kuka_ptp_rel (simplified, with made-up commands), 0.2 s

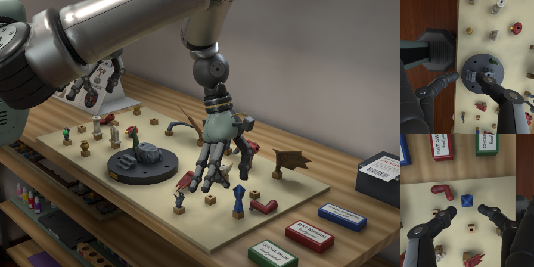R joints 123 34 -138 115 -73 7 -20, 477 -320 104, 0 -33 -94, -100 0 0, 35, tips 0 -27 144, 23 101 130, 0 26 146, -23 98 133. L joints 133 12 -112 119 -69 35 11, 395 63 229, -3 18 -98, 100 0 -4, 27, tips 0 23 145, 23 -99 132, 0 -22 146, -23 -99 132. Torso joints 712. Base. Camera -264 -1044 638, 61 69 -39, 75 -66 0

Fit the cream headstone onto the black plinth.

R: PTP_REL {A1 -0.13, A2 -0.08, A3 -0.02, A4 -0.17, A5 0.06, A6 -0.01, A7 -0.07}
R: GRIP(35.2)
R: SET_ring({ring_x 0.0, ring_y -0.9, ring_z 1.0})
L: PTP_REL {A1 2.22, A2 4.13, A3 0.92, A4 4.83, A5 -0.46, A6 0.65, A7 1.01}
L: GRIP(24.5)
L: SET_thumb({thumb_x 0.0, thumb_y -2.1, thumb_z 0.1})
L: SET_index({index_x 0.0, index_y -1.1, index_z -1.3})
L: SET_middle({middle_x 0.0, middle_y 2.2, middle_z -0.5})
L: SET_ring({ring_x 0.0, ring_y -1.1, ring_z -1.3})
